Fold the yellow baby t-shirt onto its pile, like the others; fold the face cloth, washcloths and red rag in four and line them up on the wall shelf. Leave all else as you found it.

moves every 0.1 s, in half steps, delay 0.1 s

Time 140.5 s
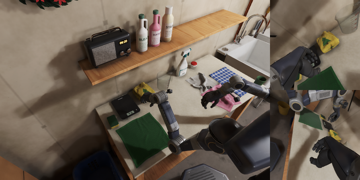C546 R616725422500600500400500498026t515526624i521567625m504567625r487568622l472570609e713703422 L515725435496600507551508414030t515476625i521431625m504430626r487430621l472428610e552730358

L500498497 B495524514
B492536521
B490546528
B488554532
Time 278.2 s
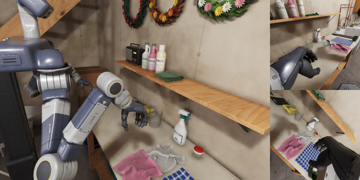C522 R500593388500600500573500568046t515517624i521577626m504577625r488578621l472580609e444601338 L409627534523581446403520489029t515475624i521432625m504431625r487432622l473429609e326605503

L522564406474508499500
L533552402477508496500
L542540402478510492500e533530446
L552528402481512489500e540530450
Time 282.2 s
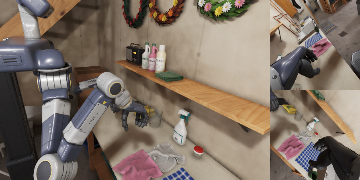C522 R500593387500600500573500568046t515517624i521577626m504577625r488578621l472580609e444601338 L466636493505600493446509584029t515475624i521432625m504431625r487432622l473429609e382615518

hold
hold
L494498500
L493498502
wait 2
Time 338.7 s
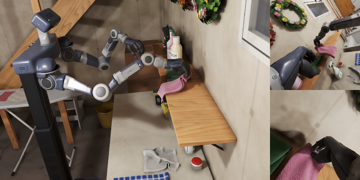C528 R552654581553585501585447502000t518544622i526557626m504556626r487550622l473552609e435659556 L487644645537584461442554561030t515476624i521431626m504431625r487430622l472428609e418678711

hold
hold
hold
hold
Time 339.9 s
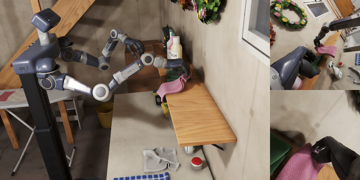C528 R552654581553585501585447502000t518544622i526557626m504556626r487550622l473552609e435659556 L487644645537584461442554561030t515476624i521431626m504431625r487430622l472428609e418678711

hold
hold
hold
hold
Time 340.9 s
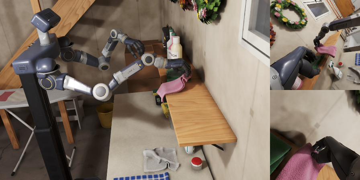C528 R552654581554584501584446502000t518544622i526557626m504556626r487550622l473552609e436658556 L487644645537584461442554561030t515476624i521431626m504431625r487430622l472428609e418678711

R524484503500500492500
R524484503500500492500
R522482503
R518480500501500494500
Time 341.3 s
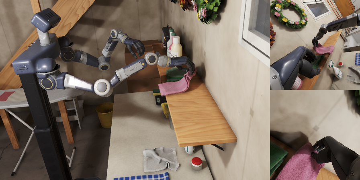C528 R559650582558581501581442502000t518544622i526557626m504556626r487550622l473552609e438654560 L487644645537584461442554561030t515476624i521431626m504431625r487430622l472428609e418678711

R518476502500498492500
R516478499500500492500
R512482503
R506486501501500496500
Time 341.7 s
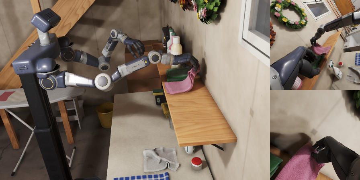C528 R564646582562579502579438502000t518545622i526558626m504556626r487550622l473552609e439647564 L487644645537584461442554561030t515476624i521431626m504431625r487430622l472428609e418678711

R500490500
hold
R494498499
hold
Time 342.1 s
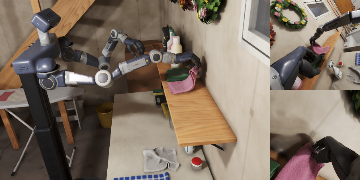C528 R566644582563578502578437502000t518545622i526558626m504556626r487550622l473552609e439644566 L487644645537584461442554561030t515476624i521431626m504431625r487430622l472428609e418678711

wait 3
R492498500
R490498500
hold
hold
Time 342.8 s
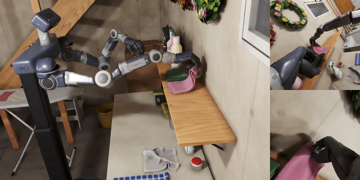C528 R566644582563578502578437502000t518545622i526558626m504556626r487550622l473552609e439645565 L487644645537584461442554561030t515476624i521431626m504431625r487430622l472428609e418678711

hold
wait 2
R494492501
R496484501498500498500
R496482501
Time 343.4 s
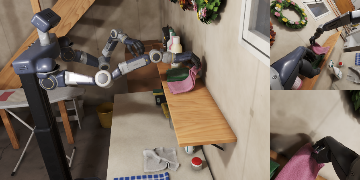C528 R566644582563578502578437502000t518545622i526558626m504556626r487550622l473552609e439644565 L487644645537584461442554561030t515476624i521431626m504431625r487430622l472428609e418678711

R496484499498502498500
R494488499
hold
hold
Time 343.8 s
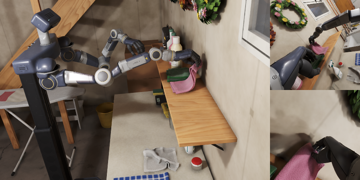C528 R566641582564577501577436502000t518545622i526558626m504556626r487550622l473552609e440642566 L487644645537584461442554561030t515476624i521431626m504431625r487430622l472428609e418678711

hold
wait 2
R494506501
R494514501
R494524499
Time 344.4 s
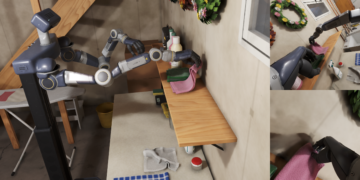C528 R566642582564577501577436502000t518545622i526558626m504556626r487550622l473552609e440643566 L487644645537584461442554561030t515476624i521431626m504431625r487430622l472428609e418678711

R494530499502498498500
R492534498
R490534498500500500500
R484530499500500502500
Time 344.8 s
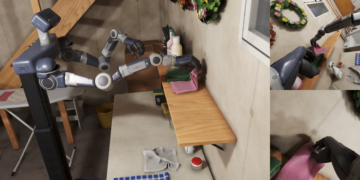C528 R566649582564577502577436502000t518545622i526558626m504557626r487550622l473552609e439648565 L487644645537584461442554561030t515476624i521431626m504431625r487430622l472428609e418678711

R478526499
R473524500500500502500
R469520500500500502500e494528478
R467516499500500502500
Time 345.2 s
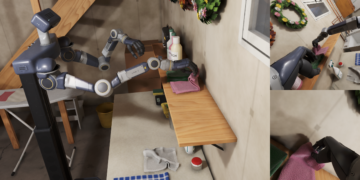C528 R562655582563578502577437502000t518545622i526558626m504556626r487550622l473552609e437656561 L487644645537584461442554561030t515476624i521431626m504431625r487430622l472428609e418678711

R465514499500500502500
R465512501502500502500
R465514501
R467516499500500502500
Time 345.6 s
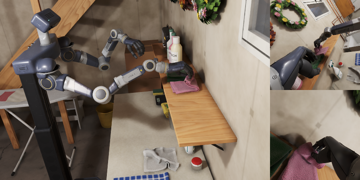C528 R556658582562578502578438502000t518545622i526558626m504556626r487550622l473552609e435663556 L487644645537584461442554561030t515476624i521431626m504431625r487430622l472428609e418678711

R469518500
R470520498500500502500
R469520500
R476514499500500502500
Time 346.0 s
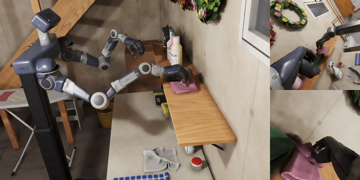C528 R549662582561579502579439502000t518545622i526558626m504556626r487550622l473552609e431670553 L487644645537584461442554561030t515476624i521431626m504431625r487430622l472428609e418678711

R482510498
R488506499
R494500501
hold
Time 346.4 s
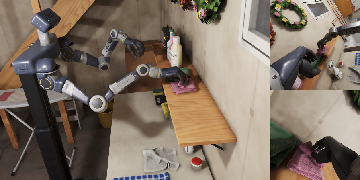C528 R546665582561580502579439502000t518545622i526558626m504556626r487550622l473552609e429674552 L487644645537584461442554561030t515476624i521431626m504431625r487430622l472428609e418678711

hold
hold
hold
R498498500
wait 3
R494500501
R489500502
R487500503500500502500
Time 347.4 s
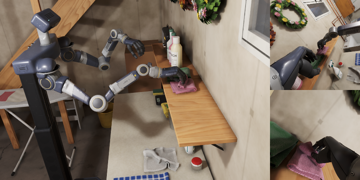C528 R546665582561580502580439502000t518545622i526558626m504556626r487550622l473552609e429674552 L487644645537584461442554561030t515476624i521431626m504431625r487430622l472428609e418678711

R487500503
R490500500
R494500499
hold
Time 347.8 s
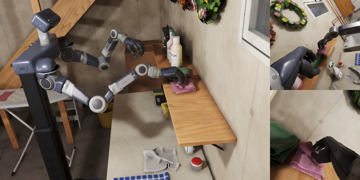C528 R545665582560580502580440502000t518545622i526557626m504556626r487550622l473552609e428675552 L487644645537584461442554561030t515476624i521431626m504431625r487430622l472428609e418678711

hold
R496496499t501525487i494482492m501491495r500501500l500501500
R494494499t499512495i494489496m501495497r500504500l500504500
R494492501t497490501i496503499m500507499r500510500l500510500
R494494501t498490502i498501500m500503500r500507499l500507500
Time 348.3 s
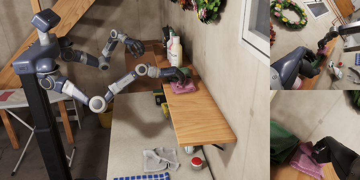C528 R544665582560580501580440502000t517544622i522558626m504557625r487553622l473555609e428675552 L487644645537584461442554561030t515476624i521431626m504431625r487430622l472428609e418678711

R494494501500498502500t499480502i499510499m500511500r500514500l500510500
R494494499t499483501i499512500m500510500r500512500l499511500
R496494499t500490500i500509500m500508500l500510500
R496494499i500503500m500502500
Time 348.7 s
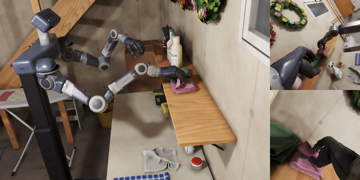C528 R544664582559581502581441503029t515525624i521569625m504569625r487568622l472568610e429674551 L487644645537584461442554561030t515476624i521431626m504431625r487430622l472428609e418678711

hold
hold
Rt500501500
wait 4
R488500499499502504500
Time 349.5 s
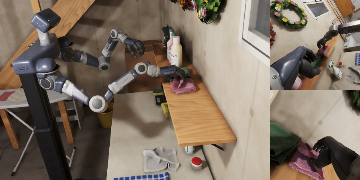C528 R544663582559581502581441503030t515524624i521569625m504569625r487570622l473571609e429674551 L487644645537584461442554561030t515476624i521431626m504431625r487430622l472428609e418678711

R480500500501502506500
R471498500500500510500
R465498501499500514500
R461498502499500514500
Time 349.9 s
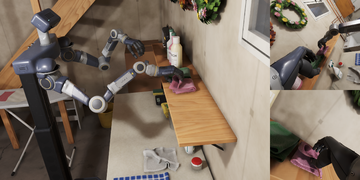C528 R540664582555583501583445502030t515524624i521569625m504569625r487570622l473571609e428674551 L487644645537584461442554561030t515476624i521431626m504431625r487430622l472428609e418678711

R461500502499500514500e500492490
R461500500501500516500
R462498498501500516500
R464496498499500514500
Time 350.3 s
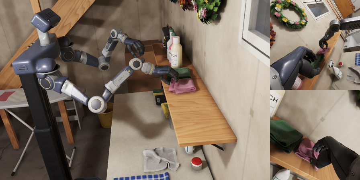C528 R533664583547588501588453502030t515525624i521569625m504569625r487570622l473571609e428673549 L487644645537584461442554561030t515476624i521431626m504431625r487430622l472428609e418678711

R465494499499500514500
R468484495499500512500
R473474492500500510500
R475468491500500508500
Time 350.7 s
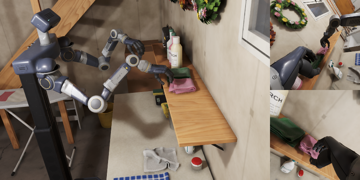C528 R525663582536593501593464502030t515525624i521569625m504569625r487570622l473571609e428672548 L487644645537584461442554561030t515476624i521431626m504431625r487430622l472428609e418678710

R478466489498500508500
R483468486498500508500
R487468483501500506500
R492468480501500506500
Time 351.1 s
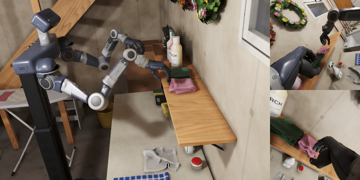C528 R520656580530595500595470502030t515525624i521569625m504569625r487570622l473571609e430667546 L487644645537584461442554561030t515476624i521431626m504431625r487430622l472428609e418678710

R492468480499500506500
R492468480499500504500
R492468480499500504500
R491474484501500504500
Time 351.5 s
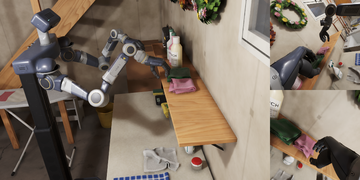C528 R519649575527596500596473502030t515525624i521569625m504569625r487570622l473571609e432661545 L487644645537584461442554561030t515476624i521431626m504431625r487430622l472428609e418678710

R494482489
R495490495500500502500
hold
R498498502
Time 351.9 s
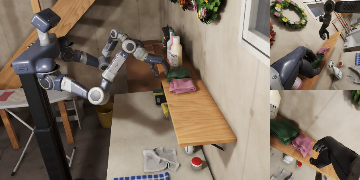C528 R518646573524597501597476502030t515525624i521569625m504569625r487570622l473571609e432658545 L487644645537584461442554561030t515476624i521431626m504431625r487430622l472428609e418678711

hold
hold
hold
R501502504t500504500i500496500m500495500r500495500l500495500
R508508510500500502500
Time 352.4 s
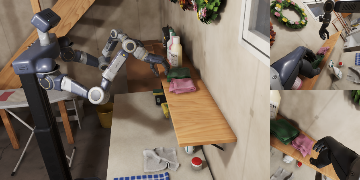C528 R518645573524597501597476502029t515525624i521569625m504569625r487570622l473571609e432657545 L487644645537584461442554561030t515476624i521431626m504431625r487430622l472428609e418678711

R517514516499500506500t500504500i500496500m500495500r500495500l500495500
R524518521500500508500t500504500i500496500m500497500r500496500l500497500
R526520522500500508500t500502500i500499500m500499500r500498500
R524520521499500506500t501510498i500495499m500497499
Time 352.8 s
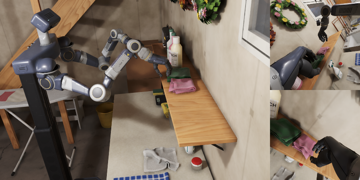C528 R523649577519598501598481502019t515530624i521564625m504563625r487563622l472565609e434656548 L487644645537584461442554561030t515476624i521431626m504431625r487430622l472428609e418678710

R524520521499500506500t500502500i500499500m500499500
R522520521501500506500t500508498i500495499m500497499
R522520521501500506500t499498500i500501500m501500500
R523522519499500506500t499496501i500501501m500501501
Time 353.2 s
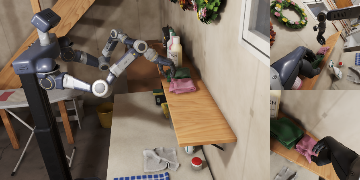C528 R529654581514599501599486502009t516536623i521560625m504561625r487563622l472565609e437652554 L487644645537584461442554561030t515476624i521431626m504431625r487430622l472428609e418678711

R521526517499500506500i500502501m500502501
R519528514501500506500t500497501
R517530514500500508500
R516530512499500506500
